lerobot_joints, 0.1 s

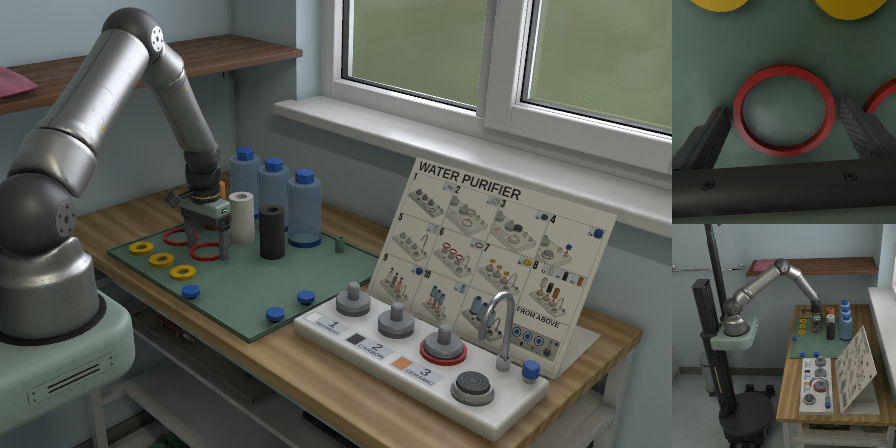R joints -31 56 -2 91 4 33 18, 530 276 21, 0 0 -100, -14 99 0, 91. Torso joints 574. Base. Camera -341 -938 765, 66 62 -42, 69 -72 2
{"j1.pos": -31.1, "j2.pos": 55.8, "j3.pos": -2.5, "j4.pos": 91.2, "j5.pos": 4.1, "j6.pos": 33.1, "j7.pos": 18.3, "grip.pos": 83, "t1.pos": 573.7, "forward.pos": 0.0, "left.pos": 0.0, "turn_left.pos": 0.0}

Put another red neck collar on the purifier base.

{"j1.pos": -31.0, "j2.pos": 55.9, "j3.pos": -2.4, "j4.pos": 91.0, "j5.pos": 3.9, "j6.pos": 33.2, "j7.pos": 17.9, "grip.pos": 70, "t1.pos": 573.7, "forward.pos": 0.0, "left.pos": -0.1, "turn_left.pos": 0.0}
